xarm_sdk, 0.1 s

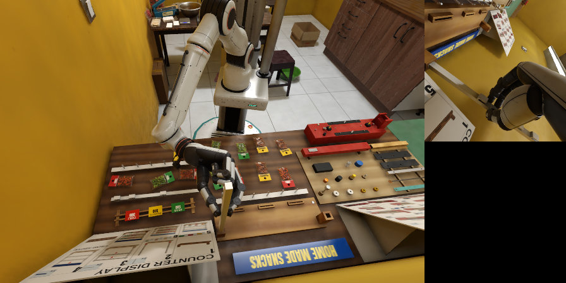R 833 16 248, 95 32 2, -32 95 -5, 9, tips 21 50 177, 34 81 178, 8 80 178, -14 61 80, -31 59 73. Base. Camera 999 11 743, -60 -9 -79, -16 99 1
arm.set_servo_cartesian([832.9, 16.2, 248.4, -65.8, 86.9, -47.2])
arm.set_gripper_position(58)
arm.move_thumb(21.1, 50.1, 176.7)
arm.move_index(33.8, 81.0, 178.3)
arm.move_middle(8.5, 80.4, 177.5)
arm.move_ring(-14.2, 60.9, 79.6)
arm.move_little(-31.4, 59.5, 72.6)
base.move(0.0, 0.0, 0.0)

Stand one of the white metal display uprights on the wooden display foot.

arm.set_servo_cartesian([831.6, 17.7, 242.9, -71.1, 86.8, -53.7])
arm.set_gripper_position(0)
arm.move_thumb(23.8, 63.0, 172.7)
arm.move_index(32.6, 74.2, 176.1)
arm.move_middle(8.3, 76.3, 175.6)
arm.move_ring(-14.7, 60.6, 79.0)
arm.move_little(-30.8, 59.4, 72.6)
